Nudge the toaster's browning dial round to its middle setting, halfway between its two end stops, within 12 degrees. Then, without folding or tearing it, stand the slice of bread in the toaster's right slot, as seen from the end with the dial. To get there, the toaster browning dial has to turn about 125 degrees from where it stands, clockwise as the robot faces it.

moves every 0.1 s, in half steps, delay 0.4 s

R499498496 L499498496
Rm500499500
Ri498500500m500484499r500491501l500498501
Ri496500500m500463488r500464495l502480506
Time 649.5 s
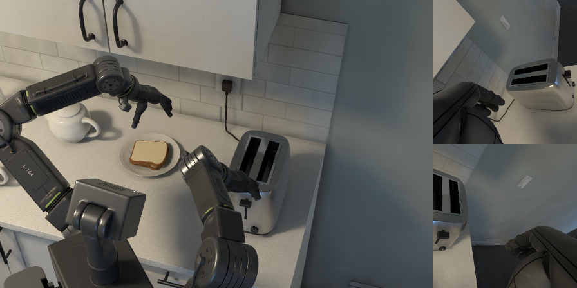C546 R513802502500600500588500548081t513490603i518589604m503590605r489590602l476588586e506748416 L460791560500600500412500452081t513510603i518411604m503410605r489410602l476412586e372771529

Ri496500500m501453468r502446473l505455497
Ri497500500m502464463r502456456l506448473
Rm501484473l503468461
Rl502489470
Rm500499494l500500486
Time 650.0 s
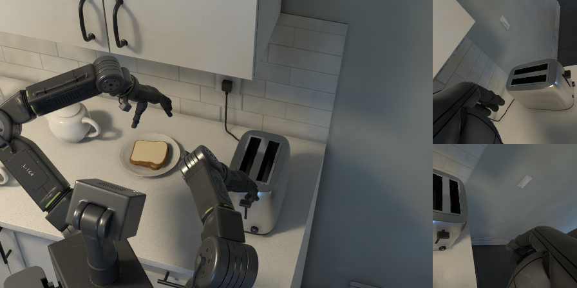C546 R513802502500600500588500548073t513490603i515589604m503562599r489566601l477576590e506748416 L460791560500600500412500452081t513510603i518411604m503410605r489410602l476412586e372771529

Rr500501495l501500495
R499504498503502501500t500506501i500495501r500501496
R501510497507506502500t500511501i500489501
R504524501513512506500t500512501i500488501
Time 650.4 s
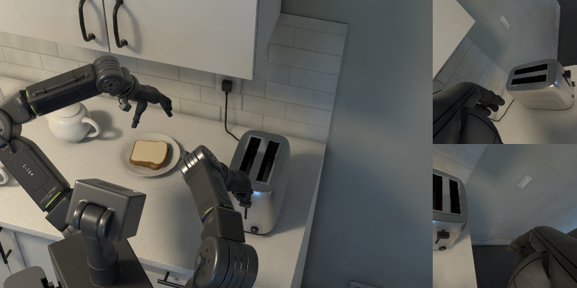C546 R513802502500600500588500548061t513489603i513589604m505537566r491533560l482532554e506748416 L460791560500600500412500452081t513510603i518411604m503410605r489410602l476412586e372771529

R509540501520518510500t500513500i500487500
R512554504528524514500t500512500i500487500e529516499
R512562504532528515500t500505500i500497500e542524501
R513568506535530516500t500511500i500490500m500500498r500500499l500500499e550530504
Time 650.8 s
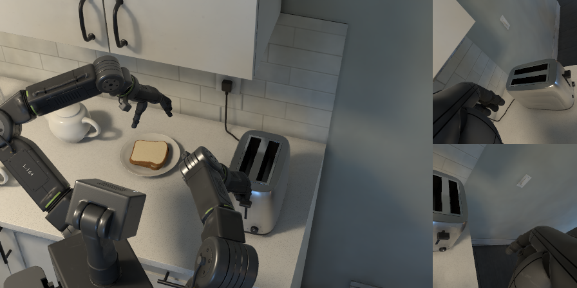C546 R513803502499600502589500546048t513497604i513580605m505536563r491534556l482533550e507748416 L460791560500600500412500452081t513510603i518411604m503410605r489410602l476412586e372771529

R513568506535530516500t500502500i500497500m500500499r500501500l500501500e545528508
R511570507537530515500t500503500i500496500r500501500l500501500e533524510
R511570507537532515500t500505499i500493499l501500500e521520514
R508570506535532518500t501517497i502482496m501500498r500500498l500500498e523524518
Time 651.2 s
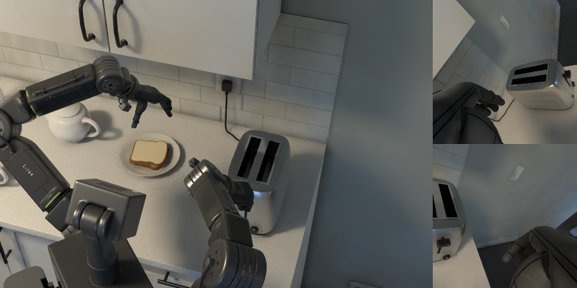C546 R515812504493598516594501534031t513509605i513569605m505536563r491534556l482533550e510750416 L460791560500600500412500452081t513510603i518411604m503410605r489410602l476412586e372771529

R510570505535532518500t500503500i500497500m500501500r500499500l500499500e535534522
R511572507535532518500t500496501i499507501e542540526
R511572507537532517500m500500502r500500501
R511572507537530517500e542552532
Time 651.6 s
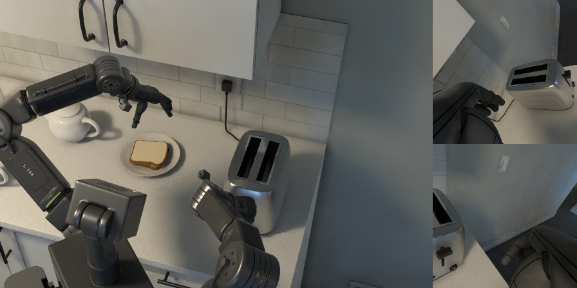C546 R517823506490592537598504518021t513515604i513561605m505536562r491534556l482533550e516754417 L460791560500600500412500452081t513510603i518411604m503410605r489410602l476412586e372771529

R509570508537530517500e551566532
R509572508537532517500e554576535
R509572508537532517500
R509572508537532517500
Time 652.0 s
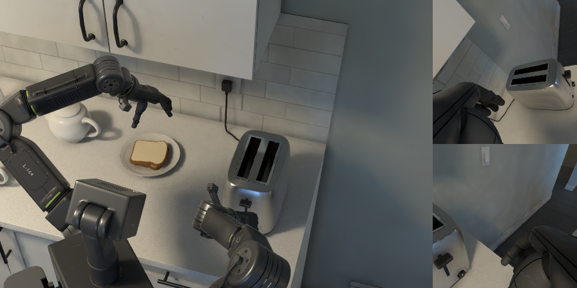C546 R519834509489582556599511502022t513515605i513563605m505537562r492534555l482532550e522759421 L461791560500600500412500452081t513510603i518411604m503410605r489410602l476412586e372771529

R509572509535532518500
R508576512535532518500
R510580518537532515500
R514590529535530516500
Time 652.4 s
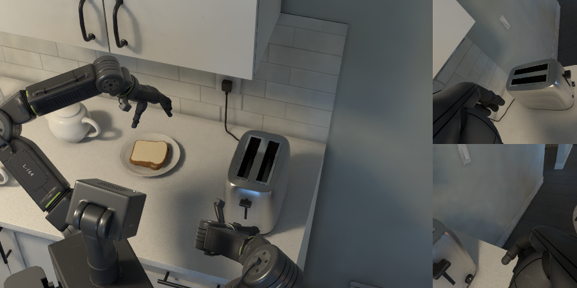C546 R521845511493569572597521489023t513514605i513564605m505536563r492534556l482532550e530770426 L460791560500600500412500452081t513510603i518411604m503410605r489410602l476412586e372771529

R517602545532526515500e511614558
R522606560525520511500e501616559
R523604575e499632549
R521590571507506502500e499632534
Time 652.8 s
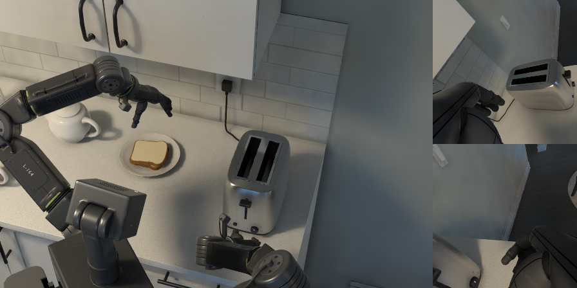C546 R523857514501553585592533477023t513514605i513564605m505536563r492534556l482532550e535784432 L460791560500600500412500452081t513510603i518411604m503410605r489410602l476412586e372771529

R517570558e497614518
R512546536e498582507
Re500546500
hold
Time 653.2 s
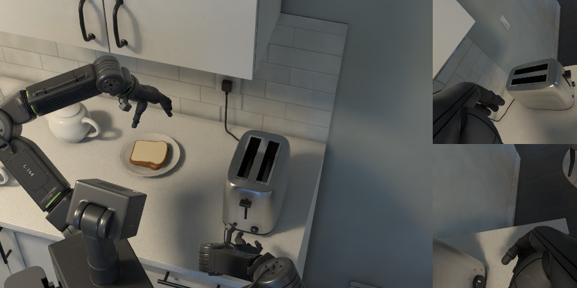C546 R526873525508542590587542473023t513514605i513564605m505536563r492534556l482532550e537803441 L460791560500600500412500452081t513510603i518411604m503410605r489410602l476412586e372771529

hold
hold
hold
hold
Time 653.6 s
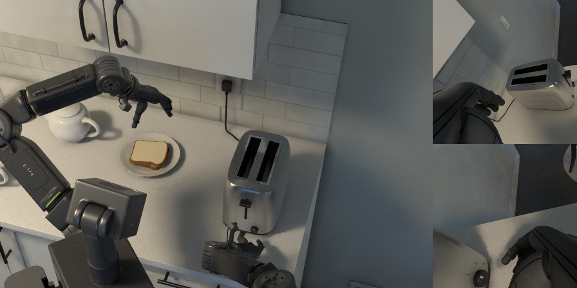C546 R528881531508542590586542473023t513514605i513564605m505536563r492534556l482532550e537817443 L460791560500600500412500452081t513510603i518411604m503410605r489410602l476412586e372771529

hold
R501498496
hold
hold
R499498496
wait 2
R502502506t500501500i500499500
R503508516e494524506
R507514527e492540507
R509518533e490550508
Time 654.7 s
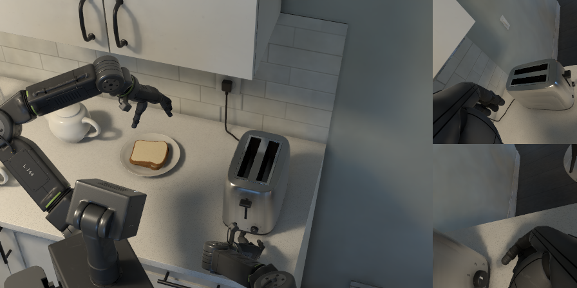C546 R528881531508542590587542473023t513514605i513564605m505536563r492534556l482532550e537818443 L460791560500600500412500452081t513510603i518411604m503410605r489410602l476412586e372771529

R509518533e488550508
R507514527e489542506
R506508523e489534506
R506504517e491526505
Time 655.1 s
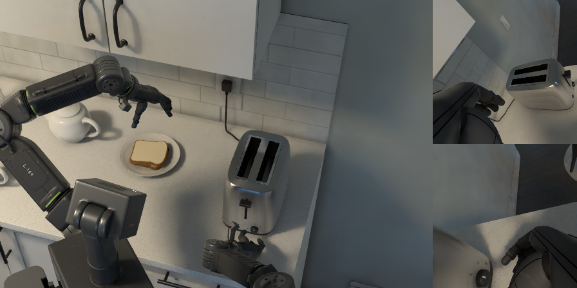C546 R529882533508542590587542473022t513515605i513564605m505536563r492534556l482532550e536821444 L460791560500600500412500452081t513510603i518411604m503410605r489410602l476412586e372771529

Re494518502
R503500503
hold
Rt500503500i500497500
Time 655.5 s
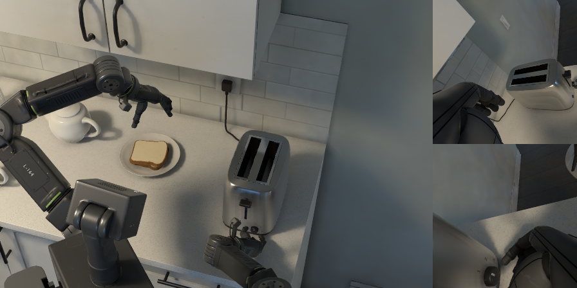C546 R530884539508542590587542473022t513515605i513563605m505536563r492534556l482532550e535828445 L460791560500600500412500452081t513510603i518411604m503410605r489410602l476412586e372771529

Rt500506500i500495500
Ri500495500
Rt500505500i500495500
Rt500505500i500495500
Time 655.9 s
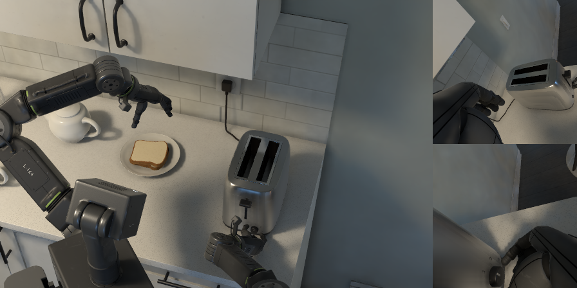C546 R531885540508542590587542473022t513515605i513563605m505536563r492534556l482532550e534830445 L460791560500600500412500452081t513510603i518411604m503410605r489410602l476412586e372771529

Rt500505500i500495500
Rt499500500i500495500
Rt500503499i500498499
Rt500507498i501494498m500500499r500500499
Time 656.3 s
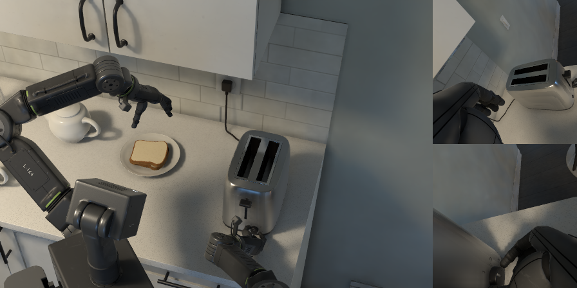C546 R531885540508542590587542473014t513521605i513558605m505536563r492534556l482532550e534830445 L460791560500600500412500452081t513510603i518411604m503410605r489410602l476412586e372771529

Rt501513497i502490497m500500497r500500497l501500498
Rt501514496i502489497
Rm500500497
Rm500500497r500500498l501500498
Ri501488497r500500498
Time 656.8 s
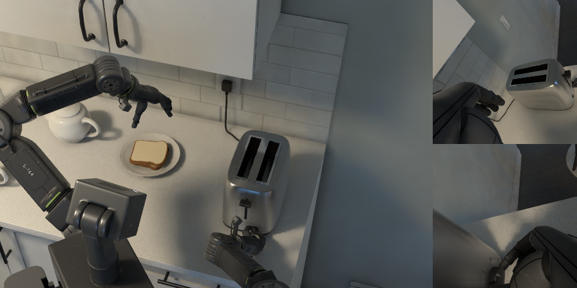C546 R531885540508542590587542473010t513523605i513555605m505536563r492534555l482532550e534830445 L460791560500600500412500452081t513510603i518411604m503410605r489410602l476412586e372771529

Rm500500497r500500498l500500498
hold
Rm500500497r500500498l500500498
R499498498501502502500
R499498498504502505500
R499500498506504513500m500501498r500501498l500501499e503516491
R499500496511506522500
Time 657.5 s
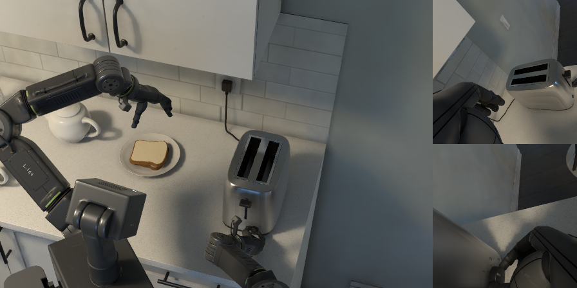C546 R531885540508542590587542473009t513524605i513554605m505537556r492533551l482532546e534830445 L460791560500600500412500452081t513510603i518411604m503410605r489410602l476412586e372771529

R501502496516508530500
R501502496521510537500
R501502496522512541500
R499502496523512543500
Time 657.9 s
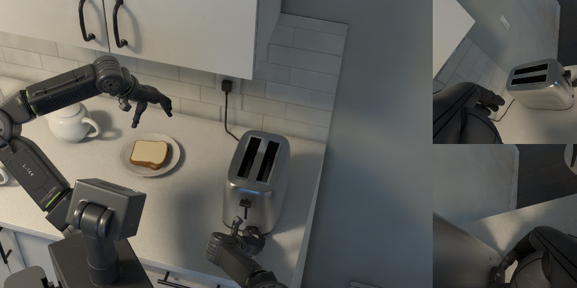C546 R531885540508541591584546472009t513524604i513554605m506537553r492534549l482533544e534831444 L460791560500600500412500452081t513510603i518411604m503410605r489410602l476412586e372771529

R499502496521512544500
R499502498519514544500
R499502498519514544500
R499502498519514544500
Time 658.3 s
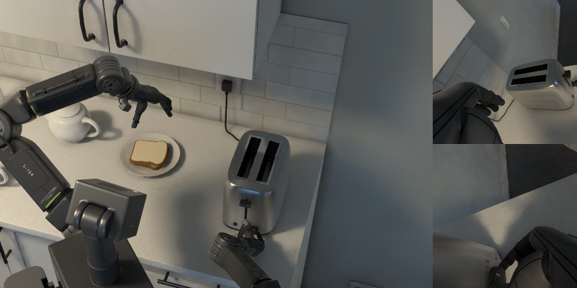C546 R531885540506532595572565474009t513524604i513554605m506537553r492534548l482533544e536835440 L460791560500600500412500452081t513510603i518411604m503410605r489410602l476412586e372771529

R499502496519514544500
R499500496517514545500
R499500498515514546500
R499500498516516547500
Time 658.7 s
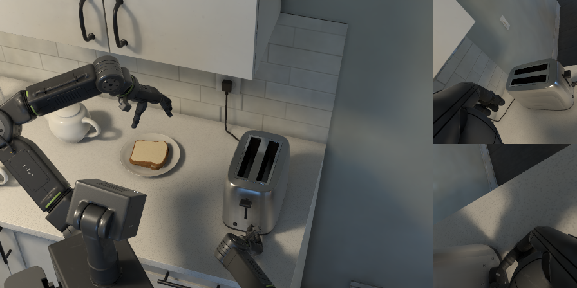C546 R531885540506523597552582477009t513524604i513554605m506537553r492534548l482533544e537839436 L460791560500600500412500452081t513510603i518411604m503410605r489410602l476412586e372771529

R497500497515516546500
R497500497515516546500
R497500499515514546500
R497500499515514546500
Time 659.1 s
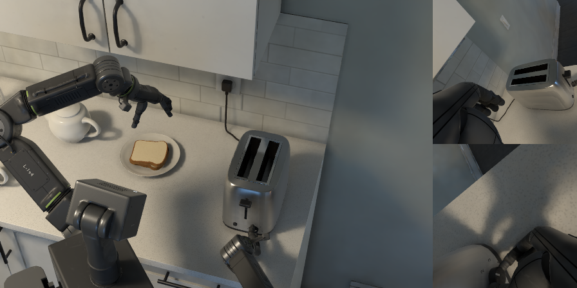C546 R531885540509516598528594482009t512524604i513554605m506537553r492534548l482533544e537843432 L460791560500600500412500452081t513510603i518411604m503410605r489410602l476412586e372771529

R497500499515516546500
R497500499513516546500
R497500499513516546500
R497500499513516546500e496516487
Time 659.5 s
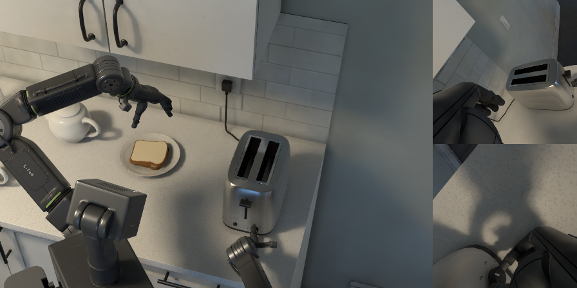C546 R531885540514511598502599488009t512524604i513554605m506537553r492534548l482533544e537847429 L460791560500600500412500452081t513510603i518411604m503410605r489410602l476412586e372771529

R497500499511516547500t503512497i502489496r500501499l500501499
R497498499511516547500
R497498499511516547500
R497498499509516547500
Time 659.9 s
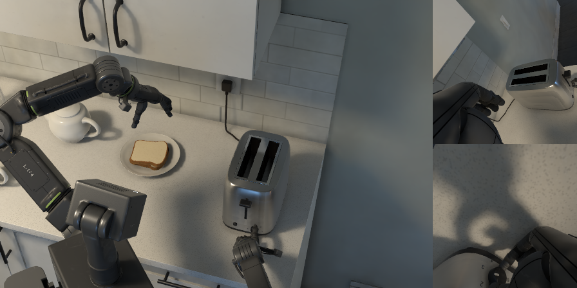C546 R531885540520508598476597497009t512524604i513554605m506537553r492534548l482533544e536851427 L460791560500600500412500452081t513510603i518411604m503410605r489410602l476412586e372771529

R499498498509516546500
R499498498507516546500
R499498498507516546500
R499498498508516548500
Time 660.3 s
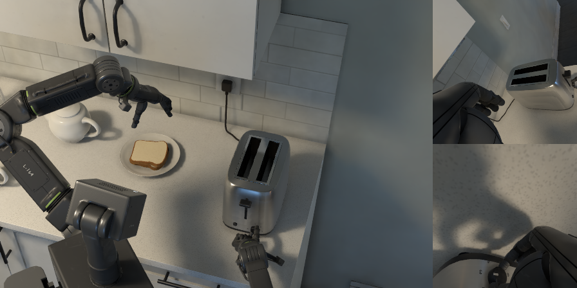C546 R530885540527509596452587506009t513524604i513554605m506537553r492535547l482534543e535854425 L460791560500600500412500452081t513510603i518411604m503410605r489410602l476412586e372771529

R499498498506516549500
R499496498505514547500
R499496498504512545500
R499496498502510537500
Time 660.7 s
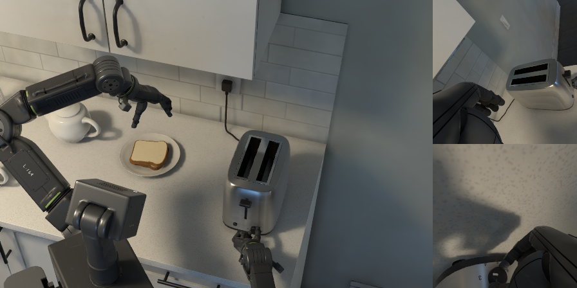C546 R530885540532513594432572514009t513524604i513554605m506537553r492535547l482534543e534857423 L460791560500600500412500452081t513510603i518411604m503410605r489410602l476412586e372771529

R499498498501508529500
hold
hold
hold
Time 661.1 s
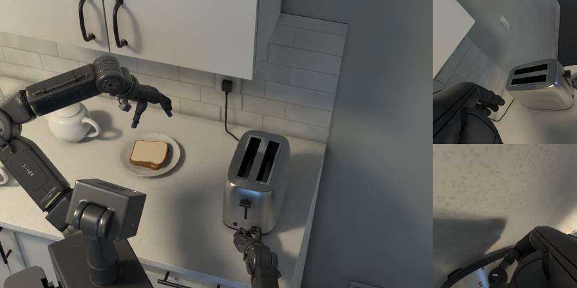C546 R530885540536519591417552521009t512524604i513554605m506537553r492535547l482534543e532860423 L460791560500600500412500452081t513510603i518411604m503410605r489410602l476412586e372771529

hold
Rt503509498i501492498r500501500
Rt501503499i500497499
Rt500499500i500501500r500499500
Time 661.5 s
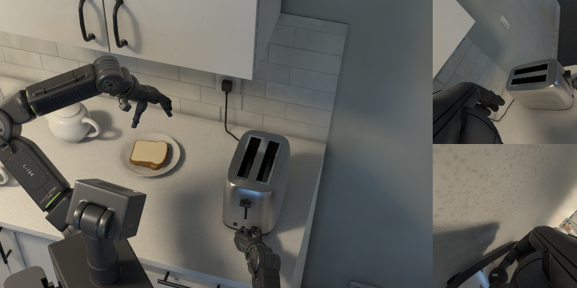C546 R530885540536523591413544524009t512524604i513554605m506537553r492535547l482534543e531861422 L460791560500600500412500452081t513510603i518411604m503410605r489410602l476412586e372771529

Rt500499500i500501500r500499500
Rt500498500i500502500
Rt500498500i500502500
Rt500494500i500506500m500500501r500500501l500500501
Rt500492500i500508500m500499505l501498502
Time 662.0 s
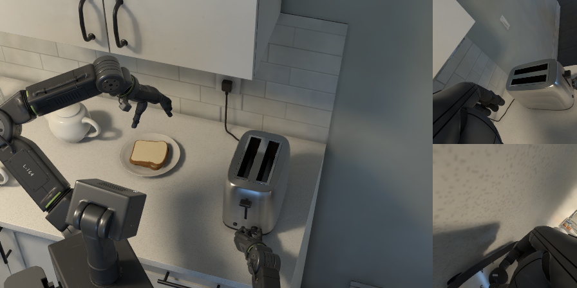C546 R530885540536523591413543524012t512522605i513556605m506537553r492535547l482534543e531861422 L460791560500600500412500452081t513510603i518411604m503410605r489410602l476412586e372771529

Ri500507500m500500505r500499505l500499504
Rm500500505r500499504
Rm500500505l500500502
Rr500500502l500500501
Rm500500503l500500501
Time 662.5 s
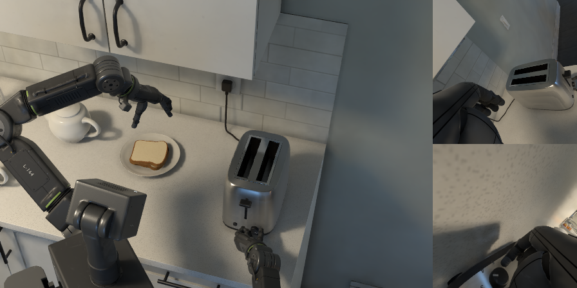C546 R530885540536523591413543524021t512516605i513563605m506537556r492535548l482533544e531861422 L460791560500600500412500452081t513510603i518411604m503410605r489410602l476412586e372771529

Rr500500502l500500501
R498498494r499500503l501500503
R494496483
R491494465
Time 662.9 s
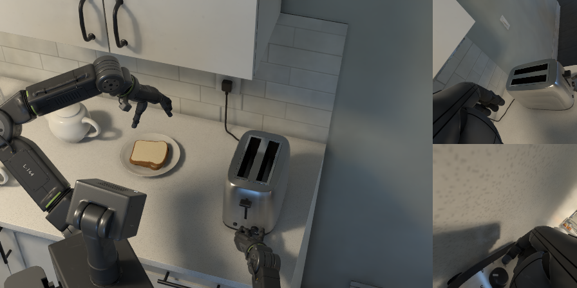C546 R530885540536523591413543524025t512513605i513565605m506537562r492534553l482533547e531861422 L460791560500600500412500452081t513510603i518411604m503410605r489410602l476412586e372771529

R488490445
R488482426
R496468406e524494412
R505454393e527482398
R514444384e529472389
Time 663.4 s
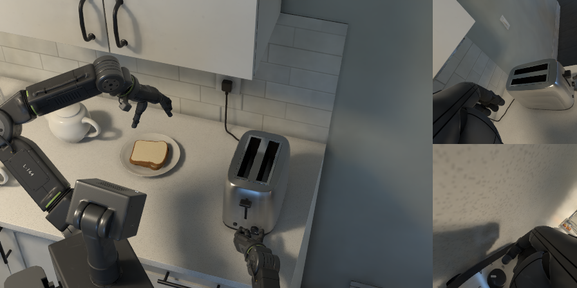C546 R530885539536523590413544524025t512513605i513565605m506537562r491534556l482533550e532861420 L460791560500600500412500452081t513510603i518411604m503410605r489410602l476412586e372771529

R517440385e525466391
R516448402
R512460429
R506476456
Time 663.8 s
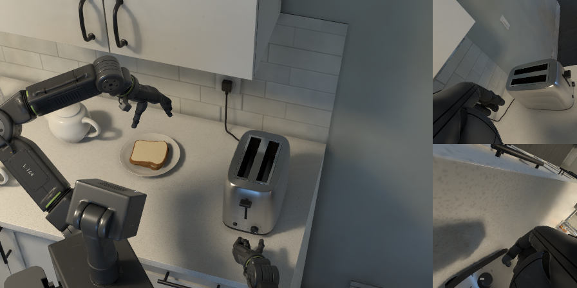C546 R529881526536522590413544524025t512513605i513565605m506537562r491534556l482533550e535861408 L460791560500600500412500452081t513510603i518411604m503410605r489410602l476412586e372771529

hold
hold
hold
hold
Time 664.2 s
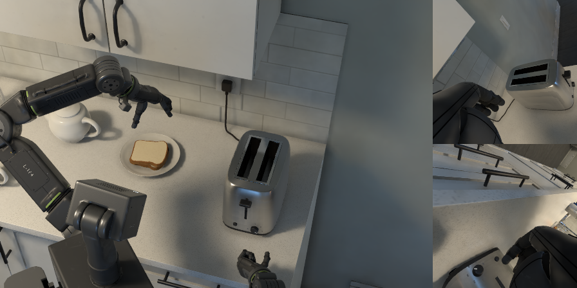C546 R532873510536522590413544524025t512513605i513565605m506537562r491534556l482533550e538856392 L460791560500600500412500452081t513510603i518411604m503410605r489410602l476412586e372771529

hold
R499488498e500488500 L499488496e500488500
R499472498e500472500 L499472496e500472500
R499454498e500454500 L499454496e502454499
R499442496e500446500 L499442496e502444499
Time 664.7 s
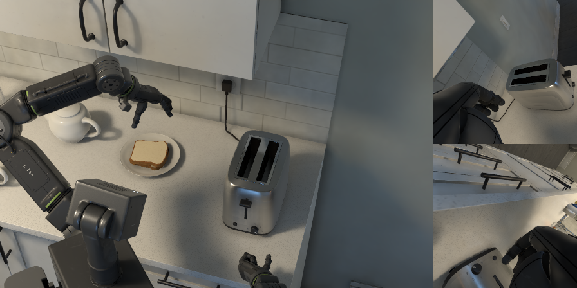C546 R532871507536523591413543524025t512513605i513565605m506537562r491534556l482533550e538855390 L460791560500600500412500452081t513510603i518411604m503410605r489410602l476412586e372771529

R499440496e500442500 L499440496e503442501
R499448496e500446500 L499448496e501448502
R499466498e500464500 L499464498e501464502
R499482498
